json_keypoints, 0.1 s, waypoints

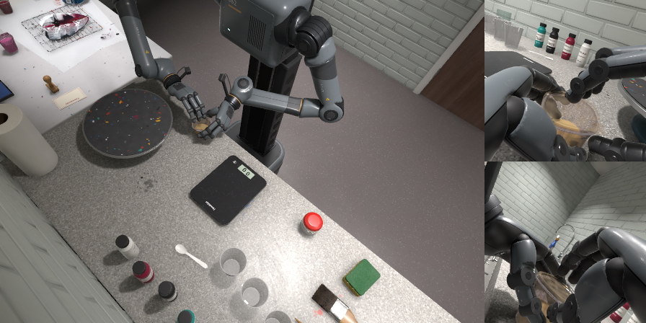R 412 48 76, 13 69 -71, 14 70 70, 36, tips 16 21 124, 26 73 125, 6 73 124, -15 74 121. L 423 73 38, 73 -44 -52, -61 -77 -19, 53, tips 18 -14 123, 27 -90 126, 6 -77 124, -14 -43 56. Camera 878 575 928, -44 -29 -85, -67 74 9
{"right": {"points": [396.4, -35.3, 161.4, 408.1, 28.3, 56.5, 415.9, 67.2, 95.8], "thumb": [16.4, 20.6, 123.8], "index": [25.9, 72.6, 124.6], "middle": [5.6, 73.2, 124.4], "ring": [-15.0, 73.5, 121.2]}, "left": {"points": [335.9, 125.8, 100.7, 401.1, 44.4, 31.0, 445.5, 101.1, 44.8], "thumb": [17.8, -13.9, 123.5], "index": [27.5, -90.1, 125.6], "middle": [5.6, -77.3, 124.3], "ring": [-13.6, -43.0, 56.4]}}

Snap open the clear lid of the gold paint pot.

{"right": {"points": [397.3, -29.7, 183.6, 410.2, 33.9, 78.9, 418.7, 72.5, 118.2], "thumb": [16.6, 21.1, 123.4], "index": [25.9, 72.0, 124.8], "middle": [5.6, 72.4, 124.6], "ring": [-15.3, 73.4, 121.2]}, "left": {"points": [337.4, 127.1, 96.9, 406.2, 51.1, 28.0, 442.1, 96.1, 39.2], "thumb": [14.6, -37.9, 118.6], "index": [29.5, -84.3, 125.7], "middle": [5.6, -60.2, 119.4], "ring": [-13.5, -43.0, 56.3]}}
